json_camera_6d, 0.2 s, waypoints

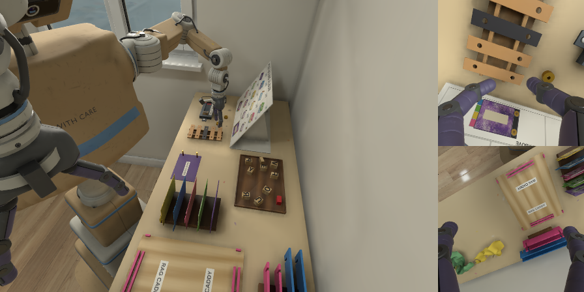R -189 101 294, -4 73 68, 61 -52 60, 126, tips 0 -74 146, 0 74 147. L -6 -118 1104, -2 72 69, -26 -67 69, 37, tips 0 27 146, 0 -26 147. Base. Camera 737, 4 -73 -68
{"right": {"position": [-0.189, 0.101, 0.294], "rotation": [-0.790, -0.438, 0.428, 0.611, -0.521, 0.596], "gripper": 0.126, "thumb": [0.000, -0.074, 0.146], "index": [0.000, 0.074, 0.147]}, "left": {"position": [-0.006, -0.118, 1.104], "rotation": [-0.965, 0.167, -0.203, -0.262, -0.670, 0.694], "gripper": 0.037, "thumb": [0.000, 0.027, 0.146], "index": [0.000, -0.026, 0.147]}, "base": [0.000, 0.000, 0.000]}

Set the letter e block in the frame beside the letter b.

{"right": {"position": [-0.189, 0.101, 0.294], "rotation": [-0.791, -0.438, 0.428, 0.611, -0.522, 0.595], "gripper": 0.126, "thumb": [0.000, -0.074, 0.146], "index": [0.000, 0.074, 0.147]}, "left": {"position": [-0.002, -0.074, 1.056], "rotation": [-0.877, 0.315, -0.363, -0.480, -0.611, 0.630], "gripper": 0.037, "thumb": [0.000, 0.027, 0.146], "index": [0.000, -0.027, 0.147]}, "base": [0.000, 0.000, 0.000]}
